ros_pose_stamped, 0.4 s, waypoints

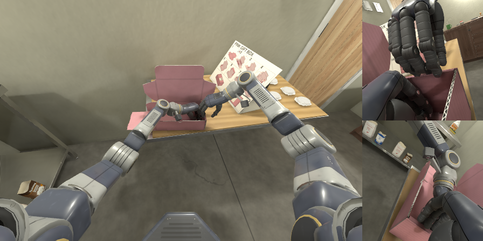R 588 -140 861, 2 12 -99, -2 99 12, 30, tips 15 23 125, 21 71 126, 4 66 122, -13 71 122, -27 73 109. L 628 -106 792, -3 -55 -84, -51 73 -46, 0, tips 12 -40 122, 22 -47 124, 3 -48 125, -12 -51 122, -27 -53 109. Base. Head 0 49. Camera 105 2 1366, 66 0 -75, 0 -100 0
right_pose: {position: {x: 0.5879, y: -0.1396, z: 0.8606}, orientation: {x: -0.007, y: 0.998, z: 0.061, w: 0.013}}
right_gripper: {position: 0.0304}
right_thumb: {thumb_x: 0.0152, thumb_y: 0.0230, thumb_z: 0.1247}
right_index: {index_x: 0.0206, index_y: 0.0711, index_z: 0.1257}
right_middle: {middle_x: 0.0043, middle_y: 0.0657, middle_z: 0.1219}
right_ring: {ring_x: -0.0126, ring_y: 0.0712, ring_z: 0.1220}
right_little: {little_x: -0.0272, little_y: 0.0733, little_z: 0.1094}
left_pose: {position: {x: 0.6279, y: -0.1060, z: 0.7920}, orientation: {x: 0.249, y: -0.925, z: 0.273, w: 0.088}}
left_gripper: {position: 0.0000}
left_thumb: {thumb_x: 0.0124, thumb_y: -0.0397, thumb_z: 0.1216}
left_index: {index_x: 0.0217, index_y: -0.0466, index_z: 0.1243}
left_middle: {middle_x: 0.0035, middle_y: -0.0484, middle_z: 0.1245}
left_ring: {ring_x: -0.0121, ring_y: -0.0513, ring_z: 0.1219}
left_little: {little_x: -0.0274, little_y: -0.0529, little_z: 0.1093}
base: {forward: 0.0000, left: 0.0000, turn_left: 0.000}
head: {pan: -0.001, tilt: 0.852}

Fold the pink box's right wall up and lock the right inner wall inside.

right_pose: {position: {x: 0.5872, y: -0.1439, z: 0.8368}, orientation: {x: -0.005, y: 0.999, z: 0.041, w: 0.001}}
right_gripper: {position: 0.0409}
right_thumb: {thumb_x: 0.0153, thumb_y: 0.0229, thumb_z: 0.1247}
right_middle: {middle_x: 0.0033, middle_y: 0.0858, middle_z: 0.1309}
right_ring: {ring_x: -0.0126, ring_y: 0.0711, ring_z: 0.1220}
right_little: {little_x: -0.0273, little_y: 0.0741, little_z: 0.1094}
left_pose: {position: {x: 0.6263, y: -0.1057, z: 0.7886}, orientation: {x: 0.250, y: -0.925, z: 0.268, w: 0.096}}
left_gripper: {position: 0.0005}
left_thumb: {thumb_x: 0.0127, thumb_y: -0.0408, thumb_z: 0.1210}
left_index: {index_x: 0.0227, index_y: -0.0516, index_z: 0.1264}
left_middle: {middle_x: 0.0038, middle_y: -0.0491, middle_z: 0.1254}
left_ring: {ring_x: -0.0122, ring_y: -0.0508, ring_z: 0.1220}
left_little: {little_x: -0.0274, little_y: -0.0528, little_z: 0.1094}
base: {forward: 0.0000, left: -0.0001, turn_left: 0.000}
head: {pan: 0.009, tilt: 0.852}
